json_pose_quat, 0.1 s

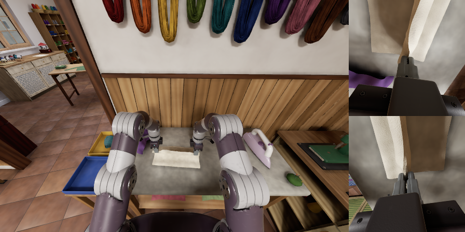R 494 -136 943, -8 0 -100, 100 1 -8, 8. L 508 129 945, -7 0 -100, -100 0 7, 2. Base. Camera 41 11 1626, 78 0 -63, 0 -100 1
{"right": {"position": [0.494, -0.136, 0.943], "rotation": [0.028, -0.705, -0.709, 0.027], "gripper": 0.008}, "left": {"position": [0.508, 0.129, 0.945], "rotation": [0.024, 0.708, -0.706, -0.023], "gripper": 0.002}, "base": [0.000, 0.000, 0.000]}

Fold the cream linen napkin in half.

{"right": {"position": [0.513, -0.136, 0.925], "rotation": [0.026, -0.705, -0.709, 0.025], "gripper": 0.007}, "left": {"position": [0.527, 0.129, 0.927], "rotation": [0.022, 0.708, -0.706, -0.021], "gripper": 0.000}}
